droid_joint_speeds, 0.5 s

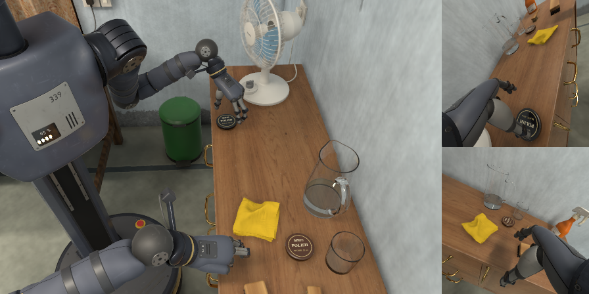R joints 68 20 -84 95 -123 48 -140, 508 103 124, -13 25 -96, 73 68 8, 92, tips 15 -7 125, 24 100 126, 6 100 125, -10 40 66, -22 39 59. L joints -32 9 75 125 -114 91 138, 177 515 84, 1 0 -100, -100 -4 -1, 92, tips 15 7 125, 24 -100 126, 6 -100 125, -10 -40 66, -22 -39 59. Torso joints 742. Camera 744 -152 859, -45 50 -74, 74 67 0

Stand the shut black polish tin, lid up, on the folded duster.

[0.01, 0.02, 0.00, 0.02, 0.00, 0.00, -0.02, 0.04, 0.000, 0.000, 0.000, 0.000, 0.000, 0.000, 0.000, 0.000, 0.000, 0.000, 0.000, 0.000, 0.000, 0.000, 0.000, -0.05, -0.02, 0.11, -0.06, 0.05, -0.01, -0.07, 0.04, 0.000, 0.000, 0.000, 0.000, 0.000, 0.000, 0.000, 0.000, 0.000, 0.000, 0.000, 0.000, 0.000, 0.000, 0.000, 0.000]
